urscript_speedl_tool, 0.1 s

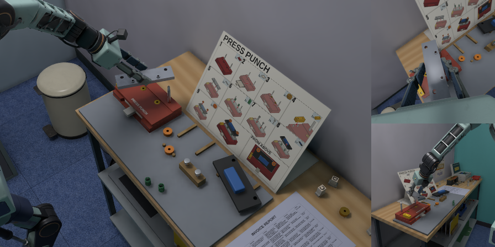R -137 944 1003, 62 77 17, 26 1 -97, 51. Base. Camera 1117, 0 76 64, 100 0 0

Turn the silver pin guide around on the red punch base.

speedl(in_tool([0.019, -0.019, 0.013, -0.72, -0.01, 0.87]), a=5)
rq_move(179)
set_base([0.000, 0.000, 0.00])
